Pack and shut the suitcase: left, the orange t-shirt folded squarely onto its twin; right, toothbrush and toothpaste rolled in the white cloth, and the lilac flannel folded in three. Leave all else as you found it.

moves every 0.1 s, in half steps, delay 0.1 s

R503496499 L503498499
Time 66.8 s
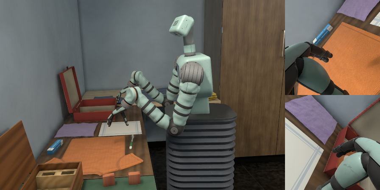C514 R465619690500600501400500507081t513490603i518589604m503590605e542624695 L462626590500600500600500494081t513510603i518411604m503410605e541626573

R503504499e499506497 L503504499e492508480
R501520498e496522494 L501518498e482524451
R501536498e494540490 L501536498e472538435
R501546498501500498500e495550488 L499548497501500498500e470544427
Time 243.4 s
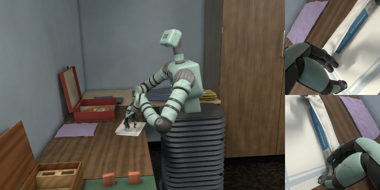C514 R479649689509599504408510462028t513519605i518560605m503559605e503612770 L479648642510599497595489471028t513481605i518441605m504440605e525623572

R520482496499502506500 L513484497502504505500
R514482498500502504500 L511484496
R512484499499502502500 L508486497501502503500
R507490499499502502500 L504492500
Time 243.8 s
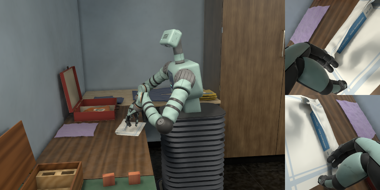C514 R481646688506600503407507463028t513519605i518559605m503559605e503612770 L480646642508600497595492469028t513481605i518441605m504440605e526623570

hold
hold
R505504498500502500500 L497502501500502500500
R508510497500506500500 L493508501500506500500
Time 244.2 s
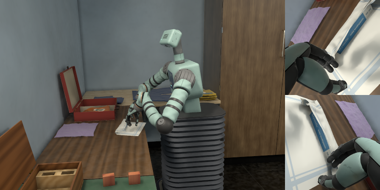C514 R482646688506600503407506464028t513519605i518559605m503559605e503613769 L480646642507600498594493467028t513481605i518441605m504440605e527623570

R509516496501510498500 L490516502500512500500
R511522492501512498500 L487522503502514501500
R509528491500512500500 L490528502502512501500
R506528492500512500500 L496528500499512502500
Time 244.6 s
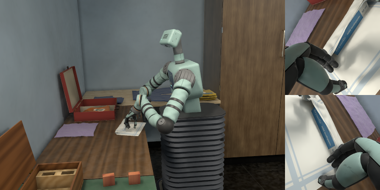C514 R484651686507600502404507472028t513519605i518559605m503559605e505618766 L477651642507600497591493459028t513481605i518441605m504440605e528623569

R503524495500512500500 L498522499499510502500
R503518495500508500500 L500516500500506500500
R504508497500504500500 L502508501
hold
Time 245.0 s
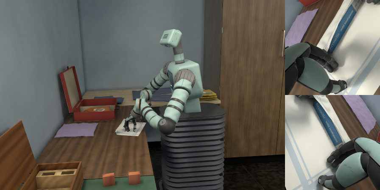C514 R484656685507600502403508478028t513519605i518559605m503559605e507621764 L477655642507600497589493454028t513481605i518441605m504440605e529623568

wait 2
L501498498
R502498501
L502500501
R502500501
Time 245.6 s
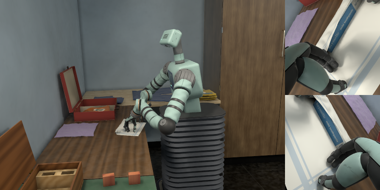C514 R484656685507600502403507478028t513519605i518559605m503559605e507621764 L477656642506600497589493454028t513481605i518441605m504440605e529623568

hold
R503500499 L502500501
hold
hold
